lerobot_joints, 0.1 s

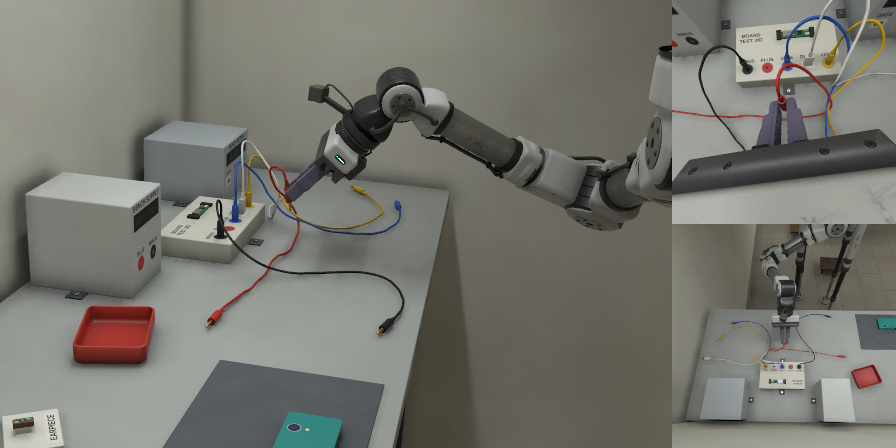R joints 76 61 -73 117 -127 77 11, 797 -134 102, 67 11 -74, 27 -96 11, 9. Torso joints 656. Camera 303 1064 524, 31 -89 -34, -93 -35 6
{"j1.pos": 75.7, "j2.pos": 60.5, "j3.pos": -73.2, "j4.pos": 116.6, "j5.pos": -126.6, "j6.pos": 76.7, "j7.pos": 11.1, "grip.pos": 8, "t1.pos": 656.3}

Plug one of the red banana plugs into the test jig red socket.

{"j1.pos": 72.3, "j2.pos": 55.9, "j3.pos": -74.3, "j4.pos": 116.2, "j5.pos": -134.7, "j6.pos": 72.6, "j7.pos": 19.0, "grip.pos": 0, "t1.pos": 656.4}
